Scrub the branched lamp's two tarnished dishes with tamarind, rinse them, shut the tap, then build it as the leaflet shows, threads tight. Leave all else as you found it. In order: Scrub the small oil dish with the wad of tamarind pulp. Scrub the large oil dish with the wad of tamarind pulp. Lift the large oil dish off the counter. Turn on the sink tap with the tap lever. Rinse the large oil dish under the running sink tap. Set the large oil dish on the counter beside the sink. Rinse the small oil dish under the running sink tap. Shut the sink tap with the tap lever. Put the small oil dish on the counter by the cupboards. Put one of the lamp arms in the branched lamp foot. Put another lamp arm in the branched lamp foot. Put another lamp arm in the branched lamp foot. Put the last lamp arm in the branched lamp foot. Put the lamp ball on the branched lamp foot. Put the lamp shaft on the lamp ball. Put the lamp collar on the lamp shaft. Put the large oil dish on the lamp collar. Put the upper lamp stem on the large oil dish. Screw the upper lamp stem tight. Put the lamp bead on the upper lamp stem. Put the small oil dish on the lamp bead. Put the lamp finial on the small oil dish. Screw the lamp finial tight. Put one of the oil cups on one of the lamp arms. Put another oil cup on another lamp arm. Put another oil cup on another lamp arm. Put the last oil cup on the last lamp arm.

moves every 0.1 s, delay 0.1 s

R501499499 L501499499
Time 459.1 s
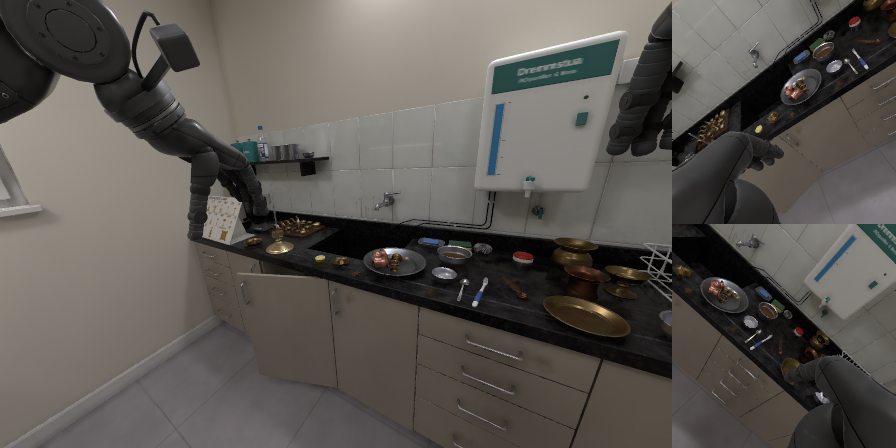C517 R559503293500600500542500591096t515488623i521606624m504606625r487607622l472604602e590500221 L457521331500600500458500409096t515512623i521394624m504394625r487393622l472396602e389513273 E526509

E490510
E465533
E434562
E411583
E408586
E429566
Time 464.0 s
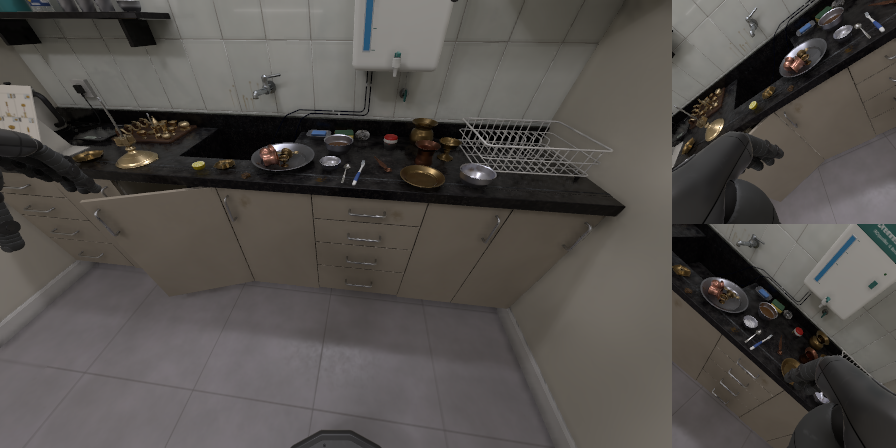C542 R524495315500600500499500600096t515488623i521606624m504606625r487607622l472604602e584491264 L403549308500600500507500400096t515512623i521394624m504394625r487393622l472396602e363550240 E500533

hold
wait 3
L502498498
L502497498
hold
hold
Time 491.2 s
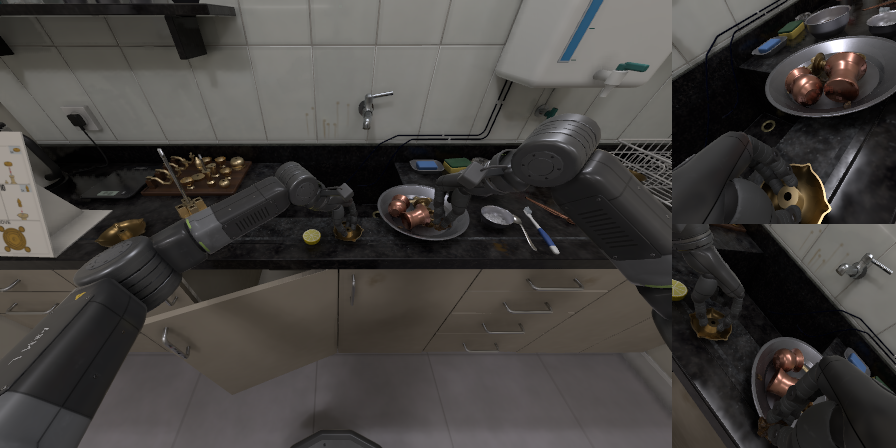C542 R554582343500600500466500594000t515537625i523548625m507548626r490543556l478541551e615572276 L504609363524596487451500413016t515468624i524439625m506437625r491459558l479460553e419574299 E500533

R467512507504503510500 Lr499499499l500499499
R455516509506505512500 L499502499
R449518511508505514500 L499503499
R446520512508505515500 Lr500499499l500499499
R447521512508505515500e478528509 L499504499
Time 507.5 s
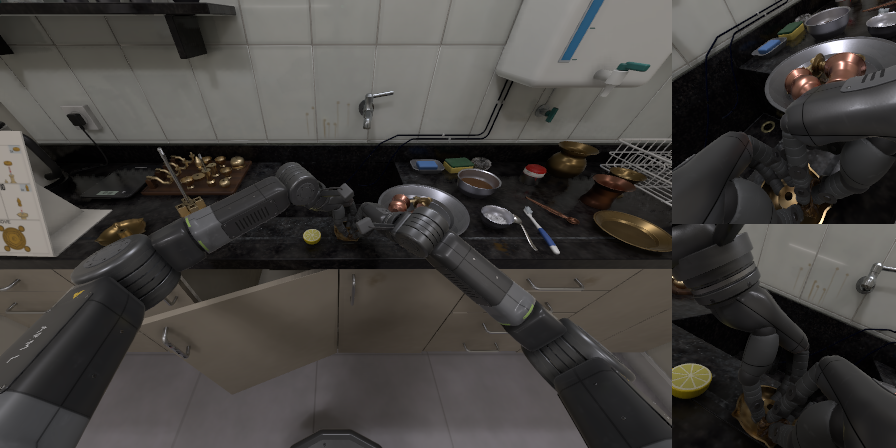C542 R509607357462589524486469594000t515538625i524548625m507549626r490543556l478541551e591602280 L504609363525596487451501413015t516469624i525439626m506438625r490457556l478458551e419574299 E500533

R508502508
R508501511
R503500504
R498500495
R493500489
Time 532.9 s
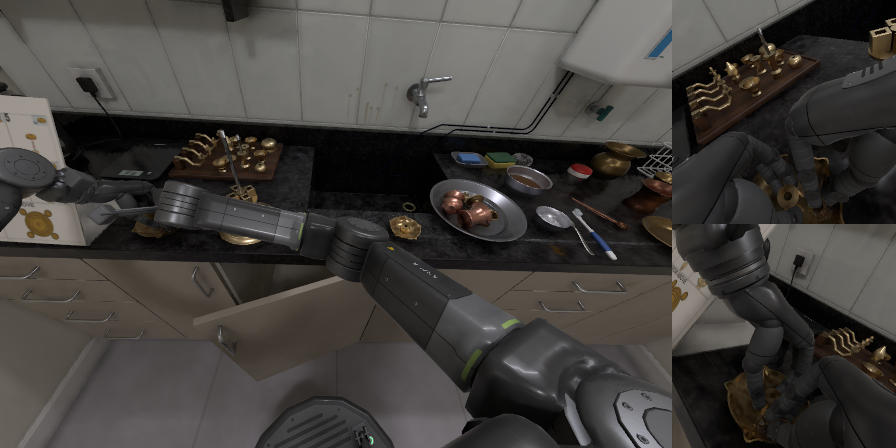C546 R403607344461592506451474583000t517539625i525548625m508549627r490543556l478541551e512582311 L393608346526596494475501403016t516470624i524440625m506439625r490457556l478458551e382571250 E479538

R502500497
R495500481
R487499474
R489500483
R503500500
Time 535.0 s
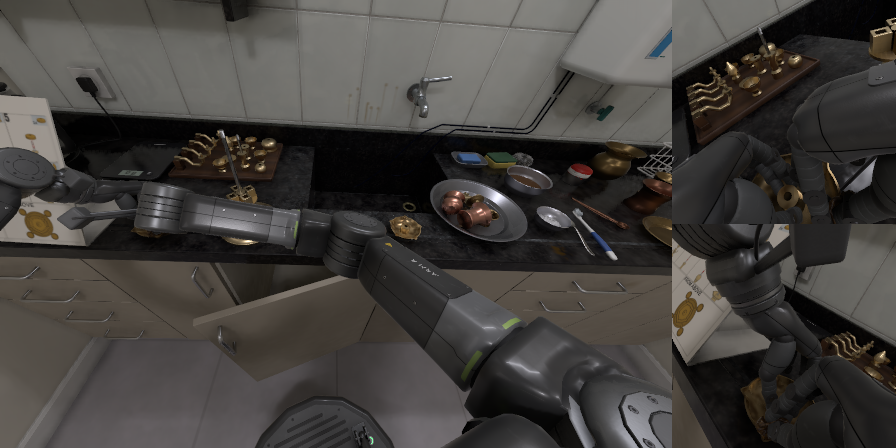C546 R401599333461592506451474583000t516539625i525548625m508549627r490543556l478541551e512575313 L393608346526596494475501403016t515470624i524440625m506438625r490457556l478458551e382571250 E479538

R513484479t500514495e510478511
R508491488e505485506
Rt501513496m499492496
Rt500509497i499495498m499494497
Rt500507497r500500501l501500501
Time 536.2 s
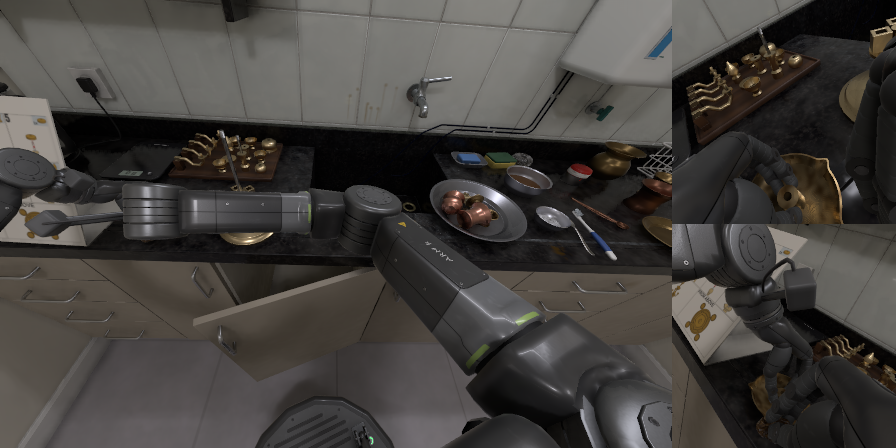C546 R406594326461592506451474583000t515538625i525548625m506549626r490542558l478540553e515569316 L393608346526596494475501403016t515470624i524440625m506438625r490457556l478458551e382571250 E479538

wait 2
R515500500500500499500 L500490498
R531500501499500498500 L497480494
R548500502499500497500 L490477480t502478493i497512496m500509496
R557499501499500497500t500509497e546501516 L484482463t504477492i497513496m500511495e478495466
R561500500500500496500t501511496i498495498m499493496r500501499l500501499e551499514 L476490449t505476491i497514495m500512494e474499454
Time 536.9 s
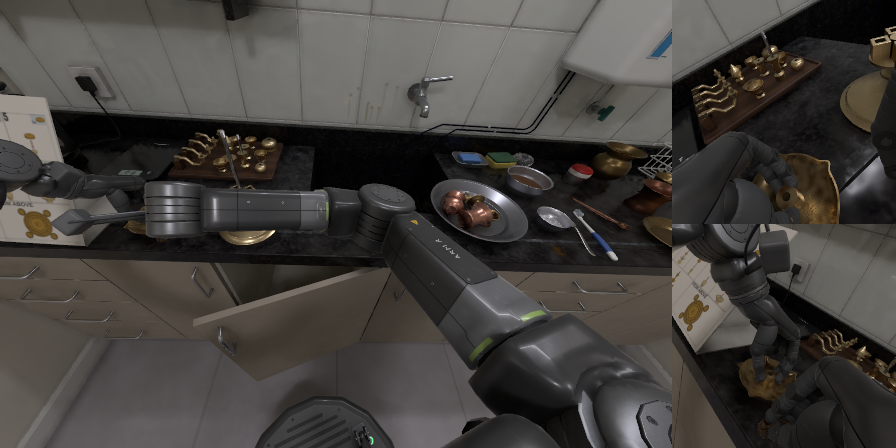C547 R419595326463593505450476583000t515538625i525548625m506549626r490542558l478540553e528570321 L391602341526596493475500403016t513469624i524440625m506437625r490457556l478458551e378569242 E479538

R562501501500500496500t501512496i497494498e552498511 L473494446e477499450
R562501502499500495500t501513496m499492496r500501498l500501499e553499507 L473497446m499511495
R562502503498500495500t501514495i497493497e553499504 L474498446
R562501503499500495500t501515495l500500499e554498501 L473498446
R562501502499500496500m500492495e555497498 L473498446
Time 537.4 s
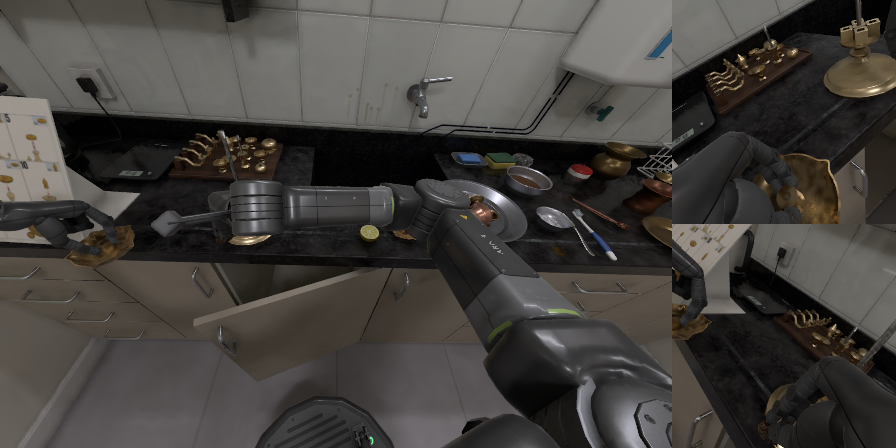C546 R448596328470595505449480584000t515538625i524548625m505548626r490543557l478542552e554570325 L378601315526596494476500403015t514469624i524440625m506438625r490457556l478458551e369568218 E479538

R562501502499500496500e557495494 L473498446
R562501503499500496500 L475497448
R562500504499500495500 L479497457
R562500504499501495500 L485498468
R561501504499501495500t501513495m500492496 L492498483
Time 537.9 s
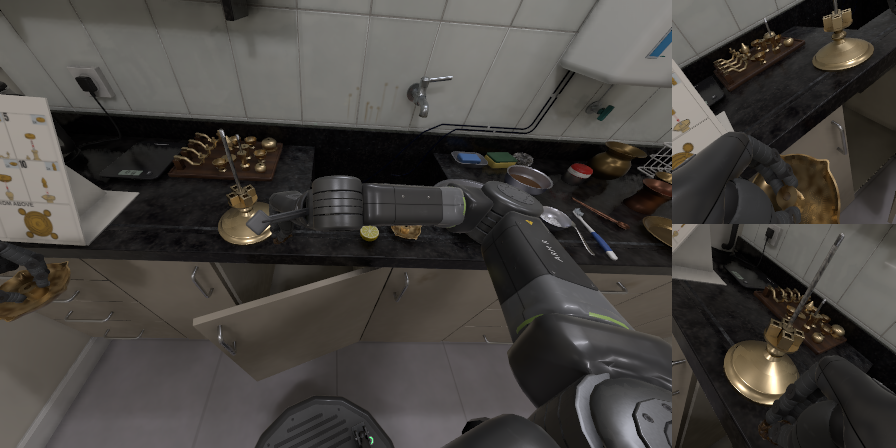C546 R478596330476597504448484584000t515539625i524548625m505549626r490543556l478541551e583567320 L366601292526596494476501403015t514469624i524440625m506438625r490457556l478458551e367564198 E479538

R562501504499500496500t501512496i498494498m500493496e558488469
R561500504499500496500t501511497i498495498m500493497e557485465 Lt505476491m500512494
R562500504499500496500t501510497m499494497
R561501503499500496500t500508498i498496499m499495498l501500501
R561500503499500496500m499495497r500500501
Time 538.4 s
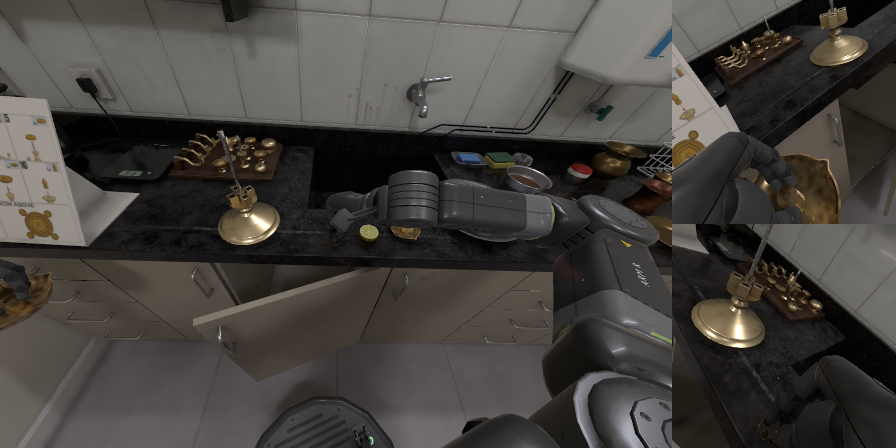C546 R507597332483598503448488585000t515538625i524548625m506549627r490543556l478541551e610561302 L364601289526596494475500403016t515469624i524440625m507438625r490457556l478458551e367564196 E479538

R561501502499501496500
R561502502499501496500r500499502l500500501
R561502502499501496500
R560502502499500495500
R561502501499500495500
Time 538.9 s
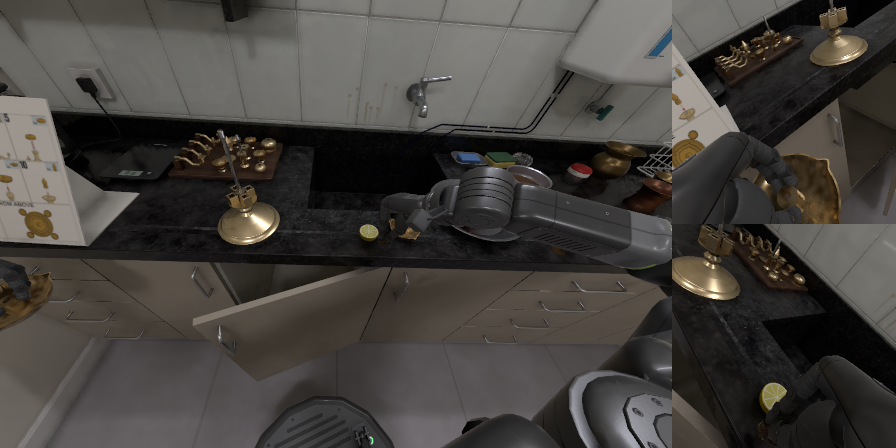C546 R537598334490599502448493585000t515538625i524547625m506549626r490542558l478541553e627553276 L364601289526596494475500403016t515469624i524440625m507438625r490457556l478458551e366564197 E479538

R561502501499500496500l501499501e515487450
R561502500499501496500e512488451
R560502501499501496500 Lt505475491m499511495
R557504500499501495500
R550505501499500496500
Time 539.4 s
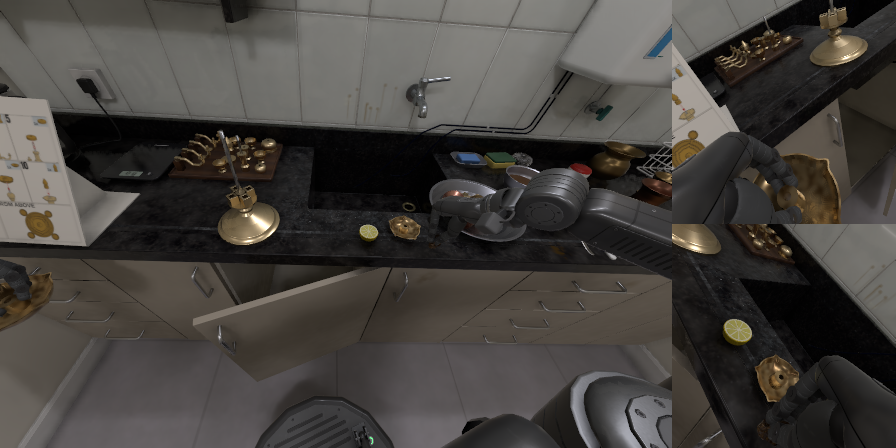C546 R566599335497600500449498586000t515538625i524547625m506549626r490542559l479540553e632547254 L364601289526596494475500403016t515469624i524439626m507438625r490457556l478458551e366564197 E479538

R536510500
R520514500
R508517500500500499500
R503517500i499497499 L500499500
R500511500t500502499i500503501m500501499r500500502l500500501
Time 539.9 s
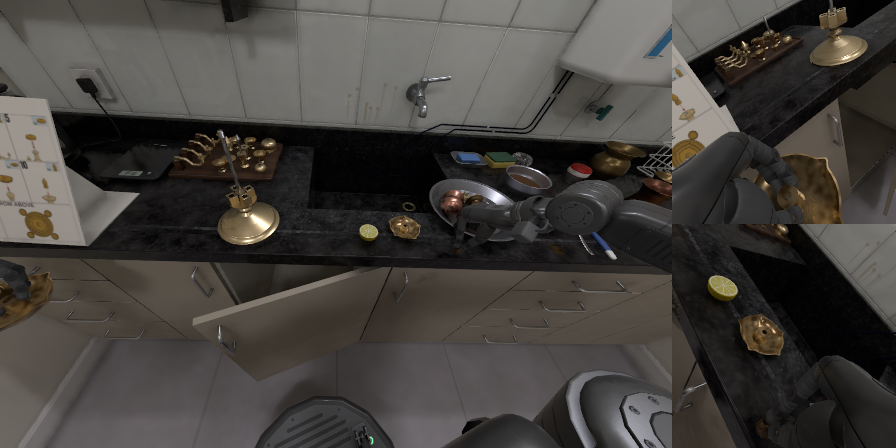C546 R579605335500600500448500586000t515538625i524547625m506549626r490542559l479540553e633545250 L364601289526596494476500403016t516469624i524439626m507438625r490457556l478458551e366564197 E479538

R500504500t500493499i502514501m501513499r500498503l500500502
Rt500486499i500520501m500520499r500499506l500499506
Rt500484499i500518500m500519499l500499505
Rt500490500i499512499m500511500r500500504
Rm500504500
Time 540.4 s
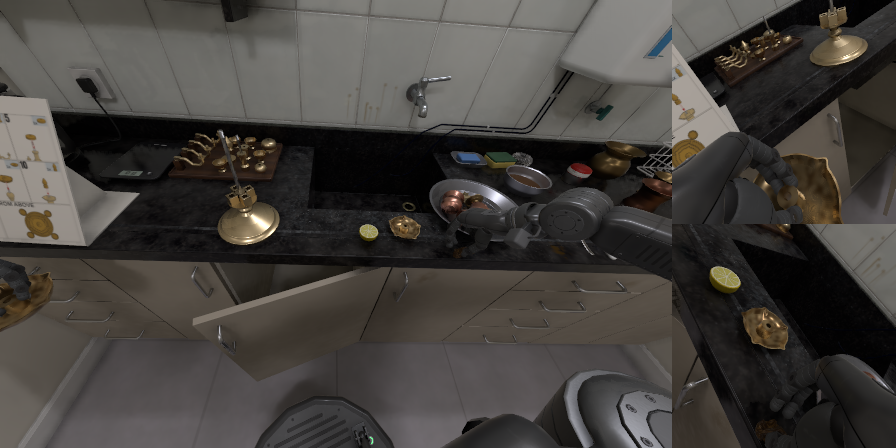C546 R579607335500600500449500586028t515525624i524567626m506568625r490541565l478539559e633545250 L364601289526596494476500403016t516469624i524439626m507438625r490457556l478458551e366564197 E479538

hold
hold
hold
hold
R499497503
R497494505
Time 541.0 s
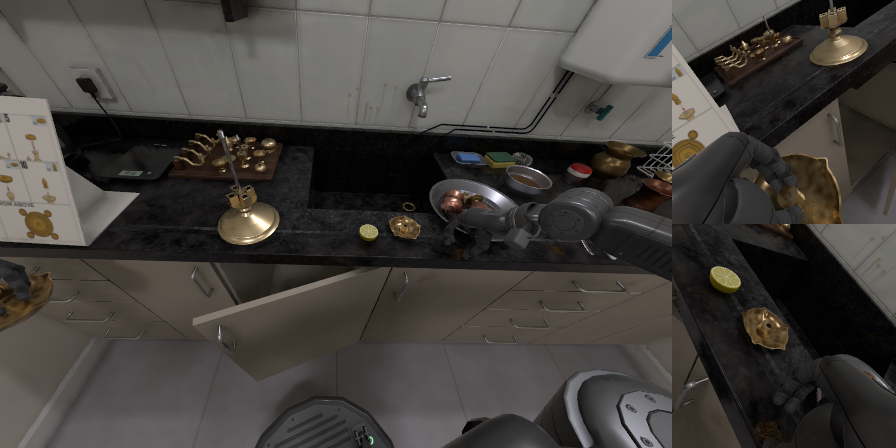C546 R579607335500600500448500586033t515523624i524570625m506570625r490540566l478539559e633545250 L364601289526596494476500403016t516469624i524439626m507438625r490457556l478458551e366564197 E479538

R497486504
R499479502e501504499
R500476500
R501479500
R500487500
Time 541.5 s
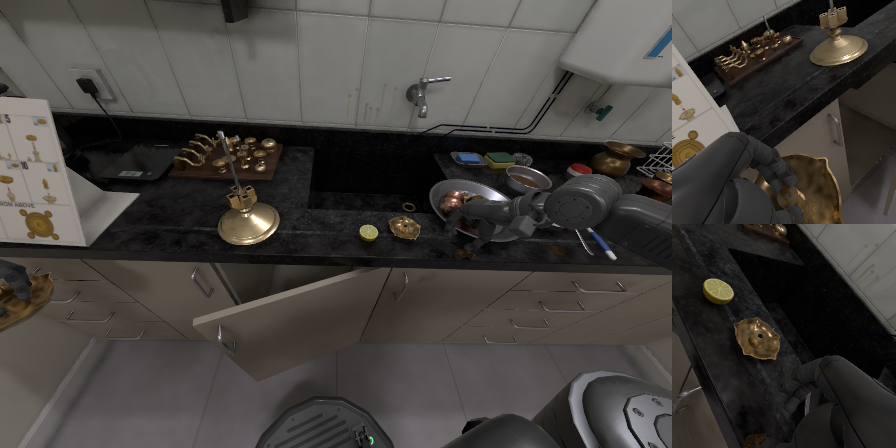C546 R578600337500600500449500586033t515523624i524570625m506570625r490540566l478539559e633547251 L364601289526596494476500403016t516469624i524439626m507438625r490457556l478458551e366564197 E479538

hold
hold
hold
hold
hold
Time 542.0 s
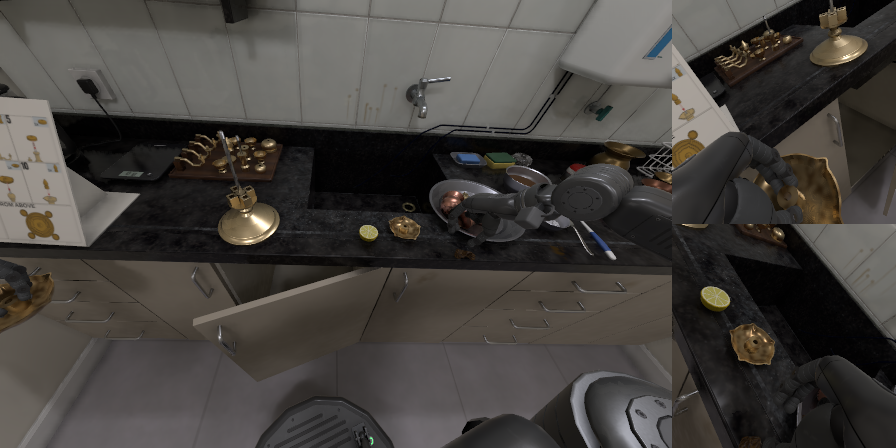C546 R578598337500600500449500586033t515523624i524570625m506570625r490540566l478539559e633547251 L364601289526596494475500403016t516469624i524439626m507438625r490457556l478458551e366564197 E479538

hold
hold
R500500500
hold
hold
R492492504503499502500 L503493488500498500500
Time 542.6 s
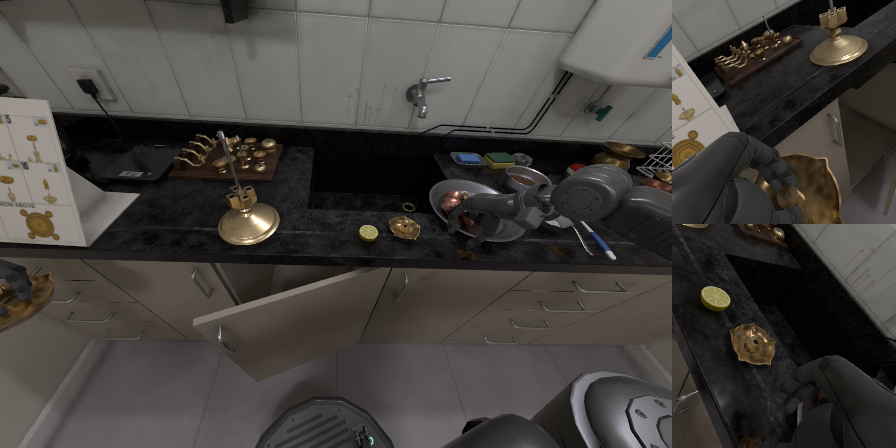C546 R578598337500600500448500586033t515523624i524570625m506570625r490540566l478539559e633547251 L364601289526596494476500403016t516469624i524439626m507438625r490457556l478458551e366564197 E479538

R483484510505498503500 L506488475500496500500
R472475516508497505500 L509482460500494500500
R467471520510496506500 L511479453500493499500
R463468522511496507500 L513477449500492499500
R463467522511496507500 L513476449500492500500e523465443
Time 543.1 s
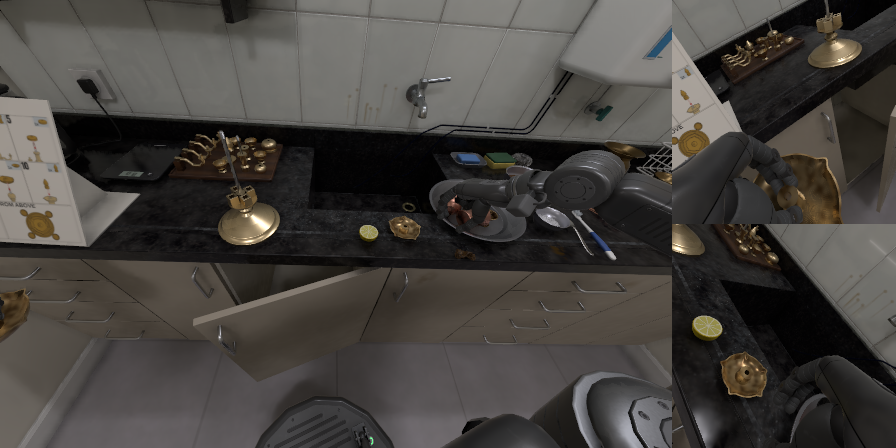C546 R566588344493599511445487583033t515523624i524570625m506570625r490540566l478539559e632549260 L368595274527596496484500401016t516469624i524439626m507438625r490457556l478458551e371552176 E479538

R463467523511495508500 L513477449500492500500e528467446
R463468523511495508500 L513477449500492499500
R463468524511496508500 L512477450500492499500
R463469523511496508500 L512479452499493500500
R464469523510496508500 L509482461499494500500
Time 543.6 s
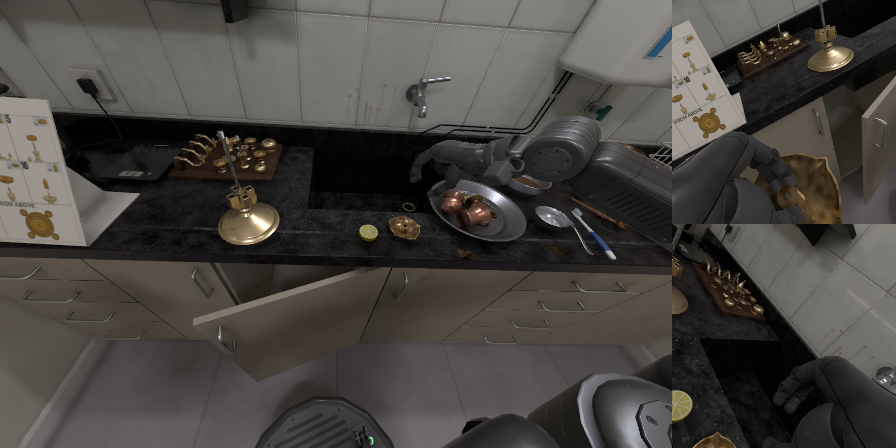C546 R547573356479594527442466574033t515523624i524570625m506570625r490540566l478539559e627553275 L374584250527596500498501400016t516469624i524439626m507438625r490457556l478458551e387538151 E479538

R465470522510496508500 L507486471500495499500
R471476518508496507500 L503492485
R479483513506497505500
R489491508
hold
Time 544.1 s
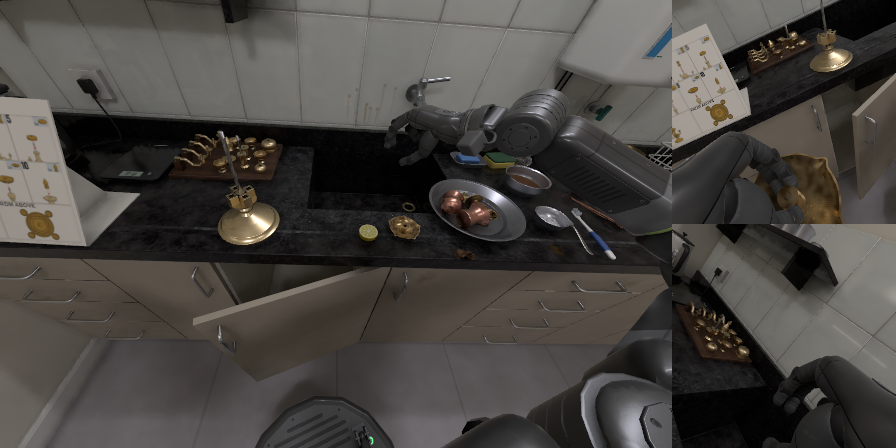C546 R533561364467587537442451565033t515523624i524570625m506571625r490540566l478539559e622554287 L377580239527596502503501400016t516469624i524439626m507438625r490457556l478458551e394536145 E479538

hold
hold
hold
hold
Lt503476491i496515494
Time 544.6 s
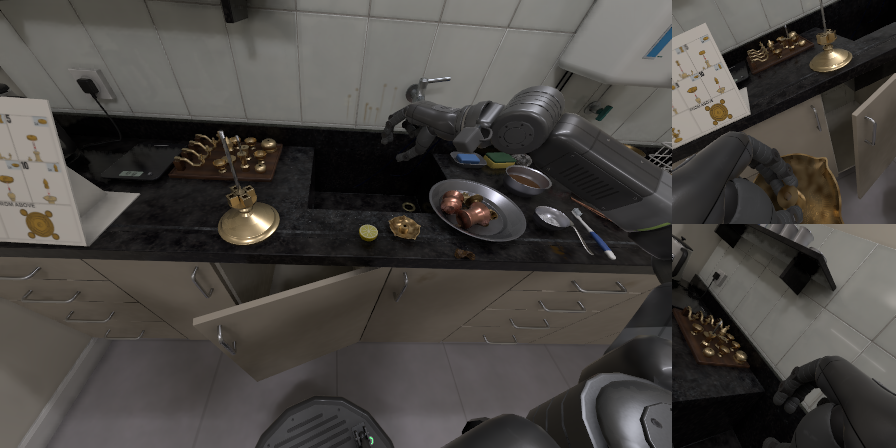C546 R532560365467587537443450565033t515523624i524570625m506571625r490540566l478539559e622555287 L377580240528596501503501400016t516469624i524439626m507438625r490457556l478458551e394536145 E479538

L500499502
hold
hold
hold
hold
B502494495
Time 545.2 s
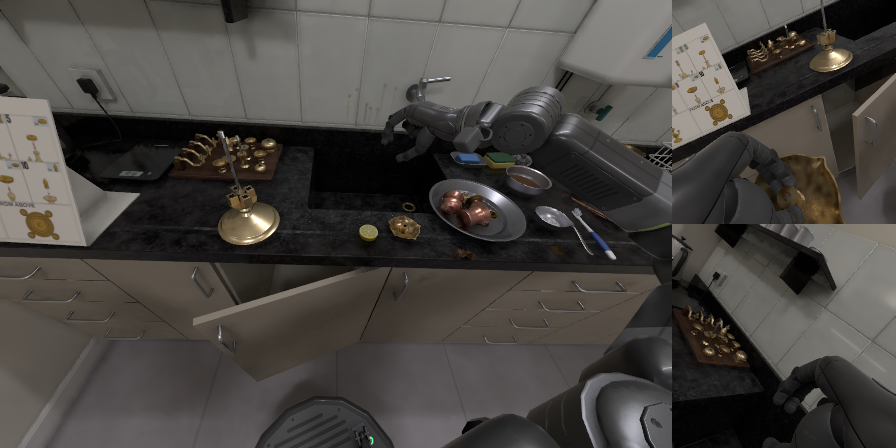C546 R532560365467587537443450565033t515523624i524570625m506571625r490540566l478539559e622555287 L377580240528596501503501400016t516470624i522439626m506439625r490457556l478458551e394536145 E479538

B506482485
B510468473
L505496504499500501500 B514457463
R505503505 L504497504 B517447455
B519441450
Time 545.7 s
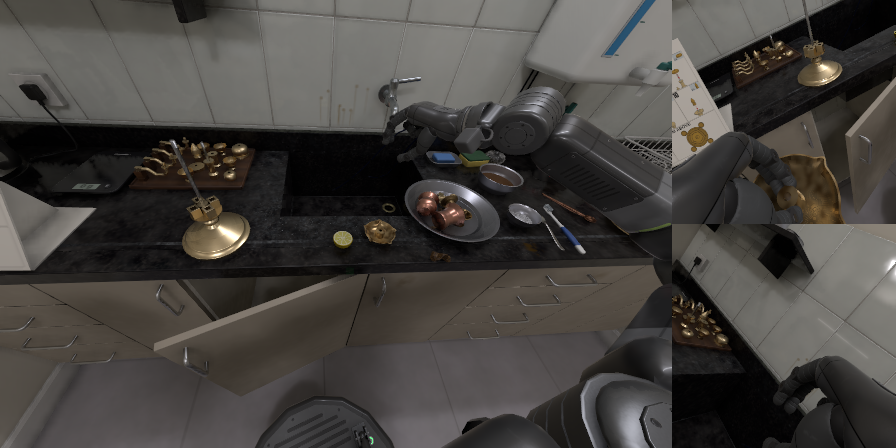C546 R533560365467587537443450565033t515523624i524570625m506571625r490540566l478539559e623555287 L378580240527596501503500400016t516470624i522439626m506439625r490457556l478458551e395535145 E479538

B519436446
Lt502476491i498515494 B519437446
B518439448
B517444453
B514453460
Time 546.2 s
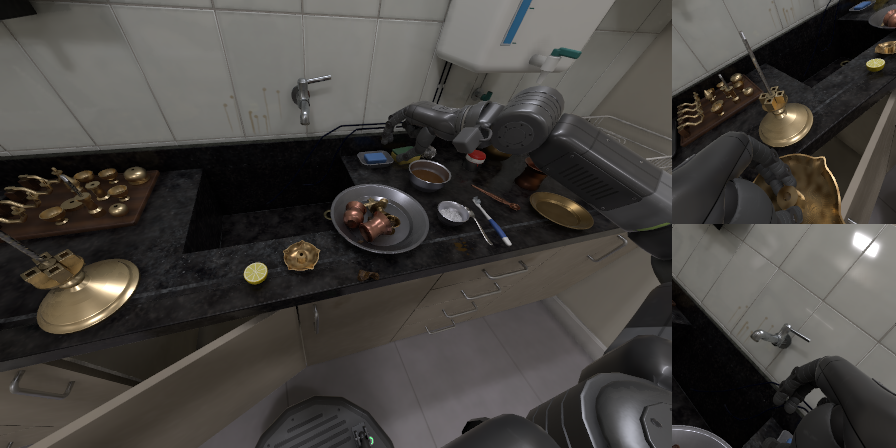C546 R532561365467587537443450565033t515523624i524570625m506571625r490540566l478539559e622554286 L377580240527596501503500400016t515470624i522439625m506439625r490457556l478458551e394536145 E479538

B511464469
B507477480
B504490491
hold
hold
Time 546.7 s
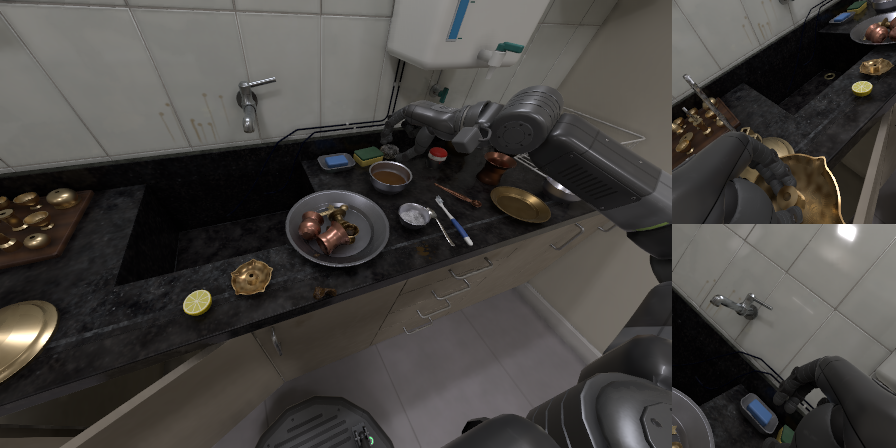C546 R532560364467587537443450565033t515523624i524570625m506571625r490540566l478539559e621555287 L376580240527596501503500400016t515470624i522439625m506439625r490457556l478458551e393536145 E479538

hold
Lt501476491
hold
hold
hold
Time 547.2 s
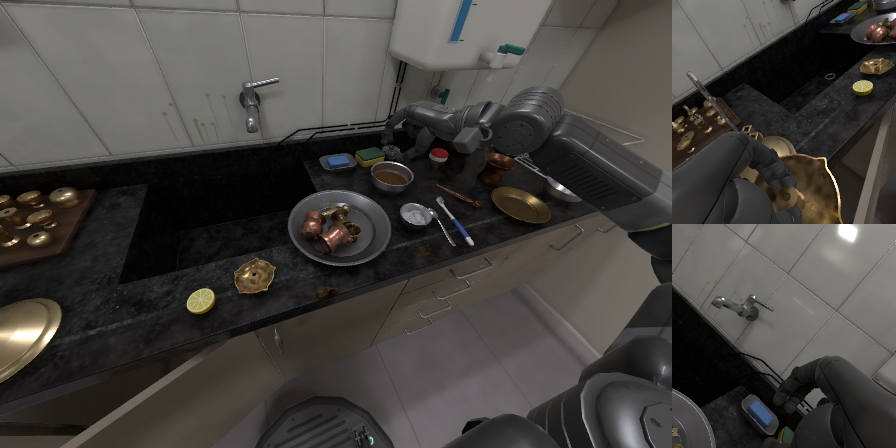C546 R532560365467587537443450565033t515523624i524570625m506571625r490540566l478539559e622555287 L377580240527596501503500400016t514470624i522439625m506438625r490457556l478458551e394536145 E479538

hold
E508500
E530500
E564500
E599500
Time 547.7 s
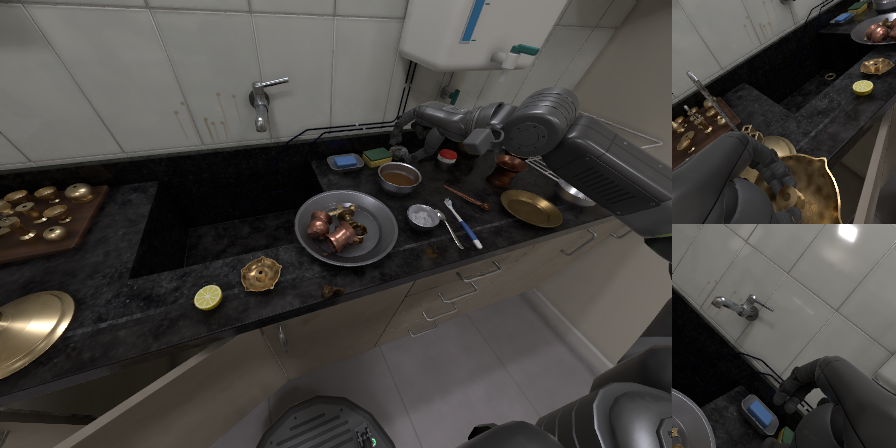C547 R545560361471587540449450570033t515523624i524570625m506571625r490540566l478539559e627554275 L378580251527596499494500400016t514470624i522439625m506438625r490457556l478458551e387535155 E484538

E625500
E637500
E632500
E612500
E577500
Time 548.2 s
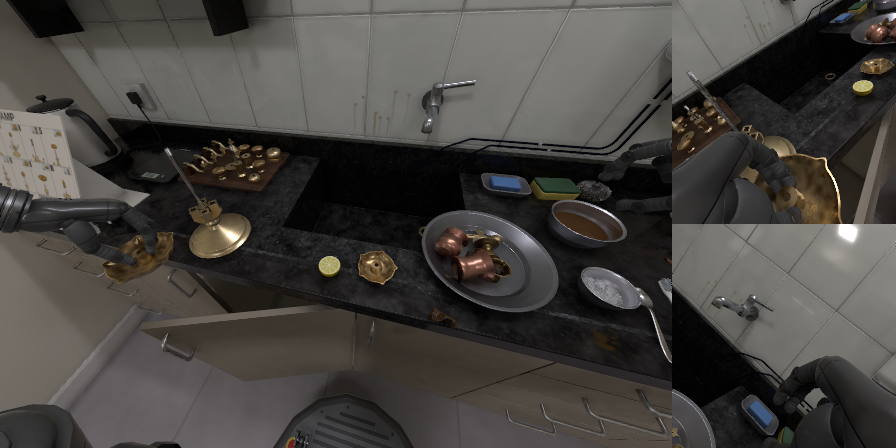C546 R615560306501587550501450587033t515523624i524570625m506571625r490540566l478539559e629554188 L416580318521596482435500424016t514470624i522439625m506438625r490457556l478458551e365535236 E522538

hold
hold
hold
hold
hold
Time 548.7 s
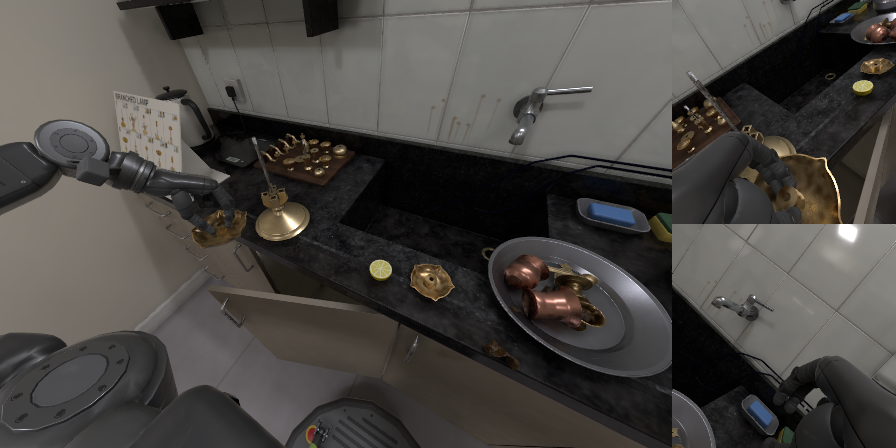C546 R625560288508587549514450586033t515523624i524570625m506571625r490540566l478539559e622554170 L430580329518596480425500434016t514470624i522439625m506438625r490457556l478458551e368535256 E530538

hold
R500499502t500499500i500501500m500501500
R499496512500502500500t500497500i500504500m500504500
R497493525500503500500
R495489540500505500500
R493487550500506500500
R492484554500507500500t500499500
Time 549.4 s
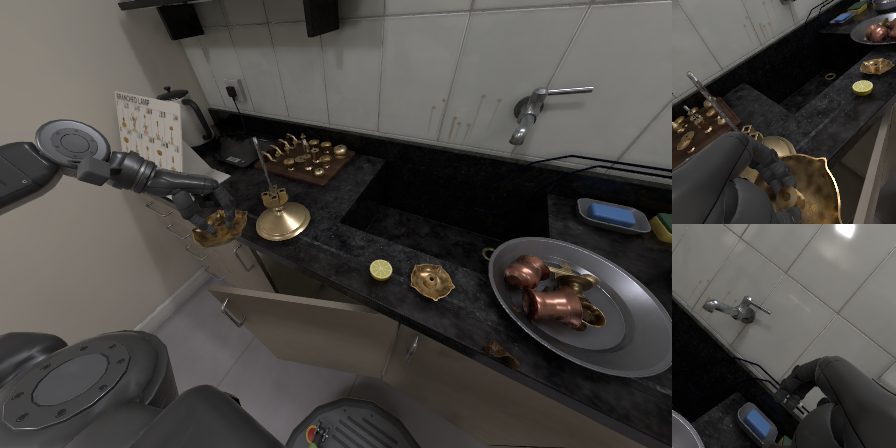C546 R623557302510587549519450585039t515520624i524574625m506574625r490540566l478539559e626556186 L430580329518596480425500434016t514470624i522439625m506438625r490457556l478458551e368535256 E530538

R492484555500507500500
R492484554500507499500e499493563
R492485554501507499500
R492484554501507499500
R492484554501507500500
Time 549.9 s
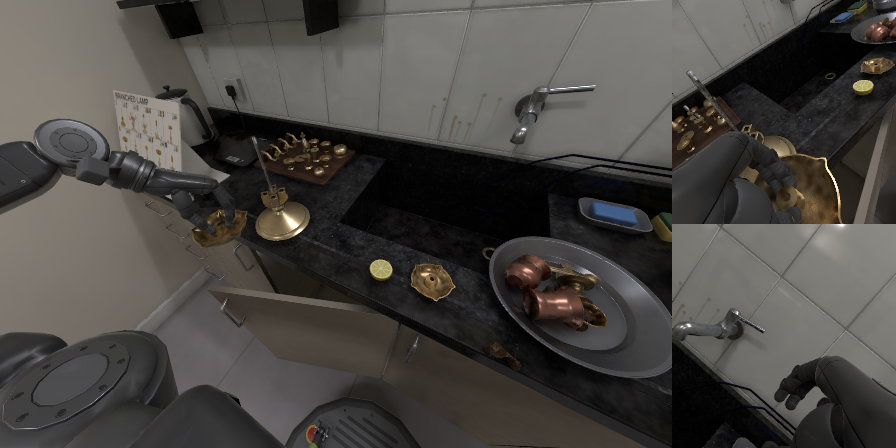C546 R619549328516587547528450582040t515519624i524574625m506574625r490540566l478539559e625553217 L430580329518596480425500434016t514470624i522439625m506438625r490457556l478458551e368535255 E530538

R493484554500507500500
R493484553500507500500
R493484553501506499500e472482553
R492484553501506499500e467480551
R493484552501507499500e461479550
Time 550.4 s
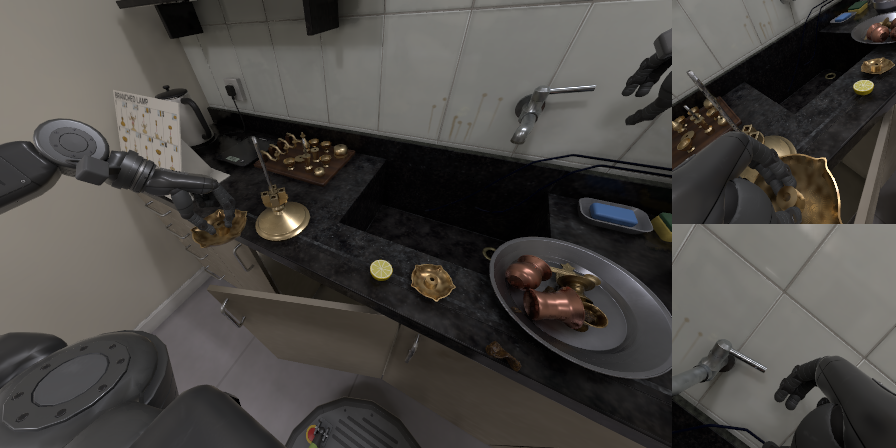C546 R615542355521587545537451579040t515519624i524574625m506574625r490540566l478539559e612545243 L430580329518596480425500434016t514470624i522439625m506438625r490457556l478458551e368535255 E530538

R493485550501507499500
R495487540501506499500
R497491529
R500494514501502500500
hold
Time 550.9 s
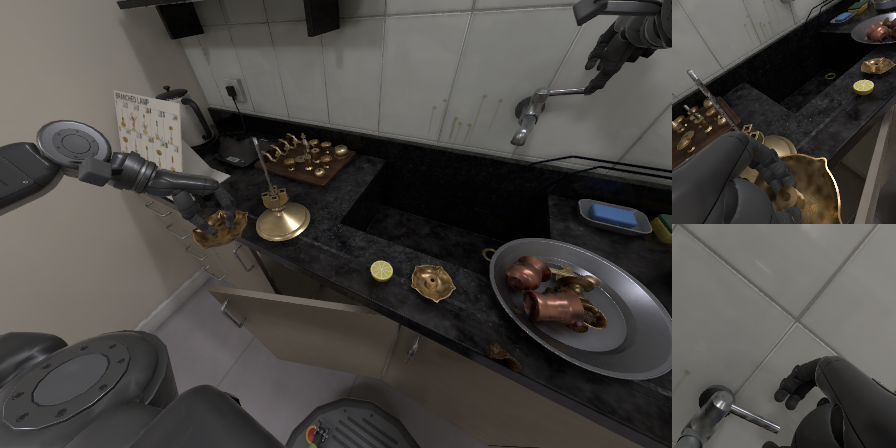C546 R612537373524587543543451576040t515519624i524574625m506574625r490540566l478539559e595538260 L430580329518596479425500434016t514470624i522439625m506438625r490457556l478458551e368535255 E530538

R502498499 Li499514495
hold
hold
hold
hold
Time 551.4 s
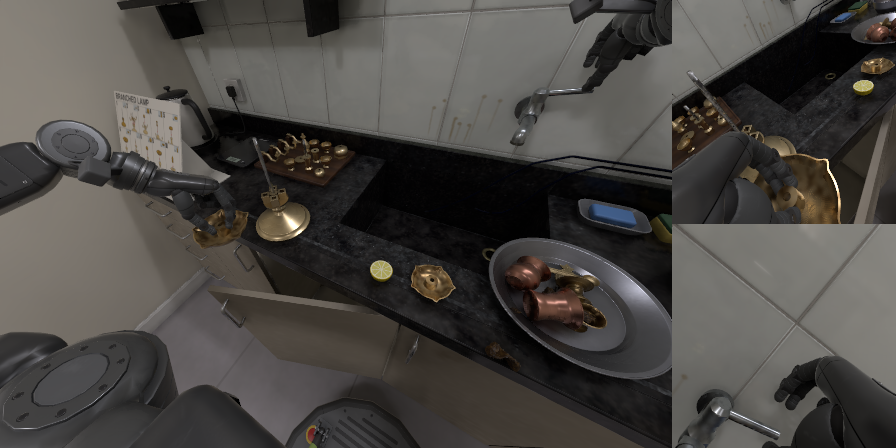C546 R613537373525587543543450575040t515519624i524574625m506574625r490540566l478539559e594538261 L430580329518596479425500434016t514469624i524440625m507438625r490457556l478458551e368535255 E530538

hold
R501498496
R501497496 Lt504476492
hold
R500498498
hold
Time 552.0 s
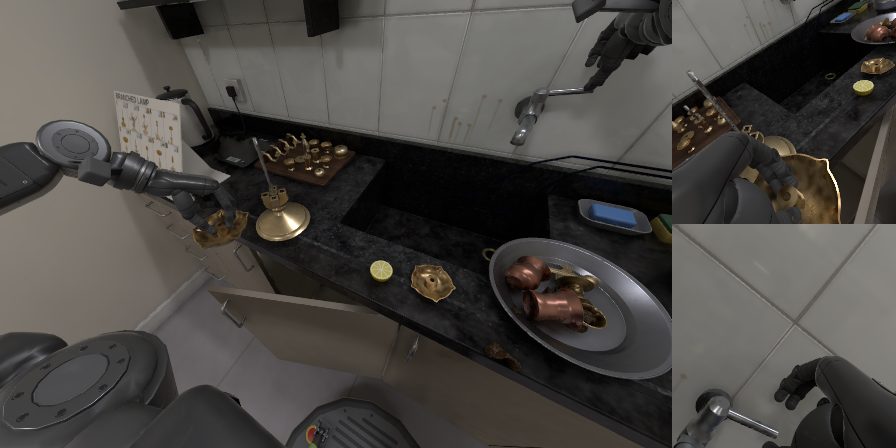C546 R613537373525587543543450575040t515519624i524574625m506574625r490540566l478539559e595538260 L430580329518596480425500434016t514470624i524440625m507438625r490457556l478458551e368535255 E530538

hold
R502506501
R504513505
R505517507
R506515507
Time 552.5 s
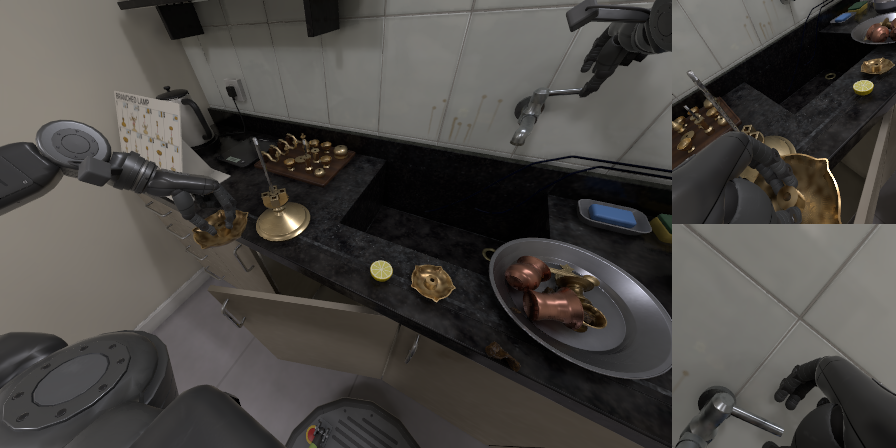C546 R614541375525587543543450575040t515519624i524574625m506574625r490540566l478539559e594540261 L430580329518596480425500434016t514470624i524440625m507438625r490457556l478458551e368535255 E530538

R505514506
R504512505
R502506502 Lt505476491i497514494
hold
R501499498
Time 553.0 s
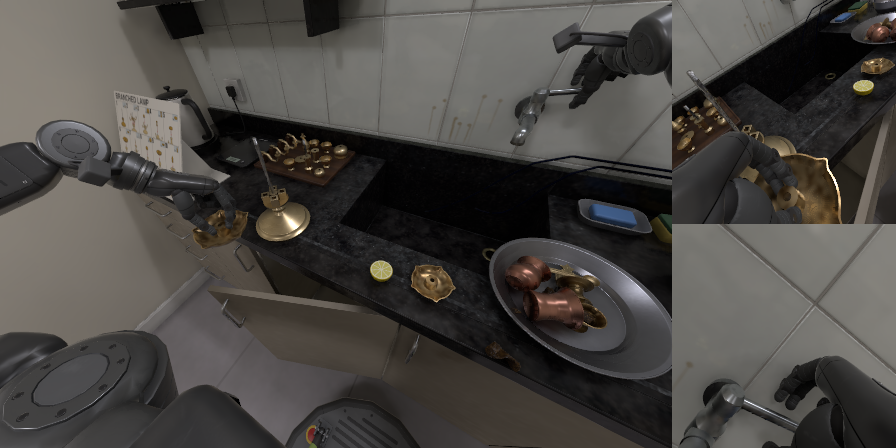C546 R615546377525587543543450575040t515519624i524574625m506574625r490540566l478539559e593542263 L430580329518596479425500434016t515470624i524439625m507438625r490457556l478458551e368535255 E530538

Rt500505500i500496500m500495500
hold
Ri500496500m500495500
Rt500504500i500496500m500495500
Ri500496500m500495500
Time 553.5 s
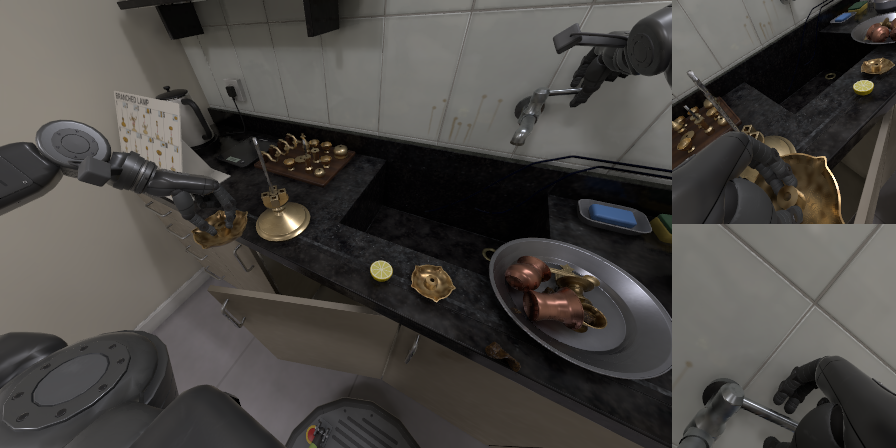C546 R615546377525587543543450575029t515524624i524569625m506568625r490540566l478539559e593542263 L430580329518596480425500434016t516469624i524439625m507438625r490457556l478458551e368535255 E530538

Rt500504500i500496500m500495500
Rt500504500i500496500m500495500
Rt500504500i500496500m500495500
Rt500504500i500496500m500495500
Rt500504500i500496500m500495500
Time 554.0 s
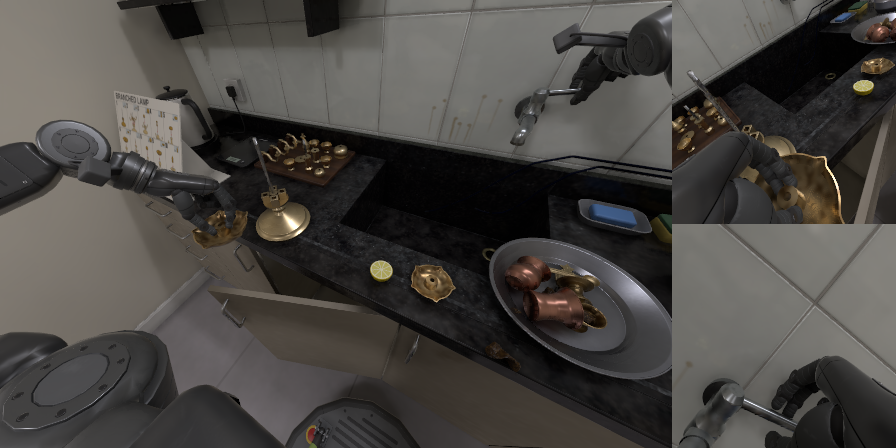C546 R615546377525587543543450575017t515530624i524563625m506560625r490540566l478539559e593542263 L430580329518596480425500434016t516469624i524439625m507438625r490457556l478458551e368535255 E530538

Rt500504500i500496500m500495500
Rt500504500i500496500m500500499
Rt500504500i500496500m500500499
Rt500504500i500495500
Rt499504500i499500500 Lt502476491
